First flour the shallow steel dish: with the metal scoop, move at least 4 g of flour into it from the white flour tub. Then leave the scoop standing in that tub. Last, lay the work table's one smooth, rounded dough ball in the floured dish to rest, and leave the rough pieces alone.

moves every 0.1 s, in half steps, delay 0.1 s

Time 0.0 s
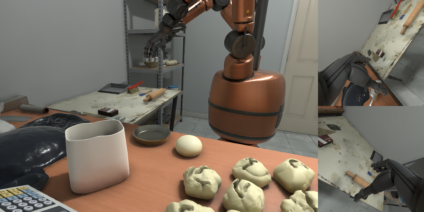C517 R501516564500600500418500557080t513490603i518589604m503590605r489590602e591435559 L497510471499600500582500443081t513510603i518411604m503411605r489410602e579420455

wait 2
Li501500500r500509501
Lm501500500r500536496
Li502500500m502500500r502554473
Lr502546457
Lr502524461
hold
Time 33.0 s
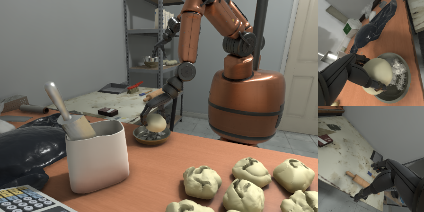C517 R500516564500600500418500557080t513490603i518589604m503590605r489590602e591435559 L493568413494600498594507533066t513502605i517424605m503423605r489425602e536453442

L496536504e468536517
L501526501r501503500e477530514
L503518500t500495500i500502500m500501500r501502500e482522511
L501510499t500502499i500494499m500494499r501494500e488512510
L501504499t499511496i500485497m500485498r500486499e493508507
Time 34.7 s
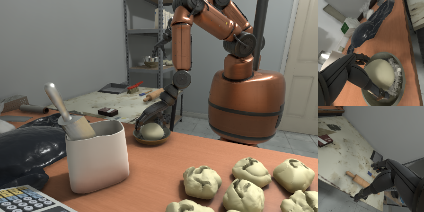C517 R500516564500600500418500557080t513490603i518589604m503590605r489590602e591435559 L491573414494600498594507533081t513517600i518405601m503404602r490404599e528460449

L518426498
L539428495
L561434493
L573438494
L578444492
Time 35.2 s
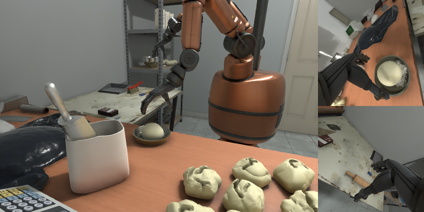C517 R500516564500600500418500557080t513490603i518589604m503590605r489590602e591435559 L499555413493600498594507533081t513517600i518405601m503404602r490404599e541442450

L569452493
L555462496
L538474497
L524484498
L511492500
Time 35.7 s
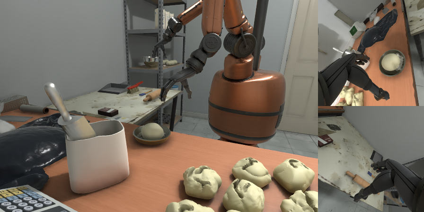C517 R501516564500600500418500557080t513490603i518589604m503590605r489590602e591435559 L515543412493600498594507533081t513517600i518405601m503404602r490404599e557431448

L503498500
hold
hold
hold
hold
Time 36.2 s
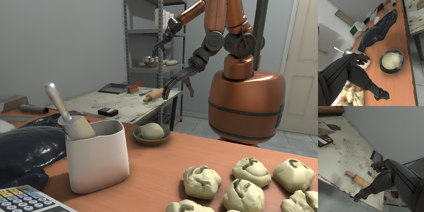C517 R500516564500600500418500557080t513490603i518589604m503590605r489590602e591435559 L516542412494600498594507533081t513517600i518405601m503404602r490404599e558430448

hold
hold
hold
hold
hold
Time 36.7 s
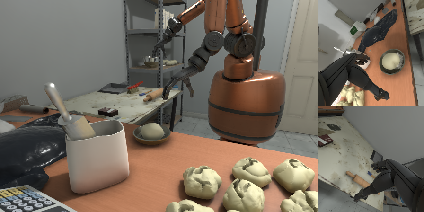C517 R501516564500600500418500557080t513490603i518589604m503590605r489590602e591435559 L516542412494600498594507533081t513517600i518405601m503404602r490404599e558430448

done
